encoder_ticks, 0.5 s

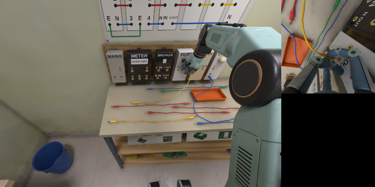R joints 12 24 66 7 63 -16, 619 -109 129, 26 1 -97, 97 3 26, 18, tips 0 28 101, 10 2 132, -12 1 131. Torso joints 106. Base. Camera 75 205 535, 70 -4 -72, -6 -100 0
2185,2321,2802,2124,2767,1870,18,0,28,101,10,2,132,-12,1,131,106,0,0,2048

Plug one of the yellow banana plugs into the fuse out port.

2182,2339,2772,2122,2778,1875,3,0,28,101,-3,1,124,1,0,123,106,0,0,2048
